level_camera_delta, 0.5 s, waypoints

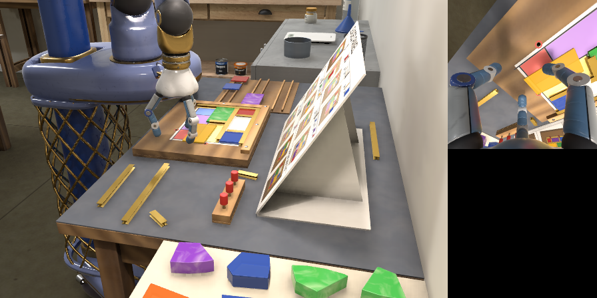R -111 392 887, -4 100 0, 99 3 12, 77, tips 0 -48 147, 40 23 147, -40 23 147. Base. Camera 435, -1 45 89, 100 2 0

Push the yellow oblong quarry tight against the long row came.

R510511491500495501501t500500500i500500500m499500500
